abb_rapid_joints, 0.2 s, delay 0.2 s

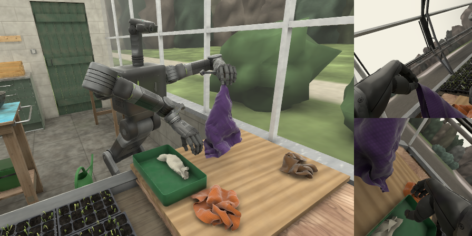R joints 114 30 -127 125 -142 63 -70, 461 -84 920, 16 2 -99, 98 11 16, 50, tips 15 14 124, 21 79 125, 4 80 125, -13 79 122, -28 82 109. L joints 116 67 -110 122 130 9 -31, 489 108 1179, 54 -64 -54, -36 41 -84, 0, tips 15 -40 125, 22 -52 126, 4 -52 126, -13 -47 122, -28 -49 109. Torso joints 282. Base. Camera 983 -700 1379, -66 66 -36, 72 69 -4
T_ROB_R: MoveAbsJ [114.1,29.7,-127.5,124.7,-142.2,63.2,-70.2], vmax, fine, tool0;
T_ROB_R: g_MoveTo 50.2;
T_ROB_R: Set_thumb [14.7,14.2,124.2];
T_ROB_R: Set_index [21.2,79.3,125.2];
T_ROB_R: Set_middle [4.0,79.6,125.2];
T_ROB_R: Set_ring [-12.5,79.4,121.8];
T_ROB_R: Set_little [-27.7,81.5,109.5];
T_ROB_L: MoveAbsJ [115.9,66.6,-109.6,122.3,130.0,8.7,-31.3], vmax, fine, tool0;
T_ROB_L: g_MoveTo 0.0;
T_ROB_L: Set_thumb [15.1,-40.3,125.0];
T_ROB_L: Set_index [21.9,-52.5,126.0];
T_ROB_L: Set_middle [4.5,-51.9,125.7];
T_ROB_L: Set_ring [-12.7,-47.1,121.6];
T_ROB_L: Set_little [-27.9,-49.0,109.3];
Set_torso [281.6];
Set_base [0.0,0.0,0.0];

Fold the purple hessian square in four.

T_ROB_R: MoveAbsJ [113.7,29.7,-127.3,124.6,-142.5,63.3,-70.2], vmax, fine, tool0;
T_ROB_R: g_MoveTo 50.1;
T_ROB_R: Set_index [21.1,79.3,125.1];
T_ROB_R: Set_middle [4.0,79.7,125.1];
T_ROB_R: Set_ring [-12.5,79.5,121.8];
T_ROB_R: Set_little [-26.8,80.9,109.3];
T_ROB_L: MoveAbsJ [102.5,67.5,-95.1,121.4,97.3,3.5,-1.7], vmax, fine, tool0;
T_ROB_L: g_MoveTo 0.1;
T_ROB_L: Set_thumb [15.9,-52.6,120.8];
T_ROB_L: Set_index [20.7,-44.3,122.9];
T_ROB_L: Set_middle [4.7,-48.0,123.8];
T_ROB_L: Set_ring [-12.0,-46.5,121.7];
T_ROB_L: Set_little [-27.6,-49.4,109.2];
Set_torso [283.2];
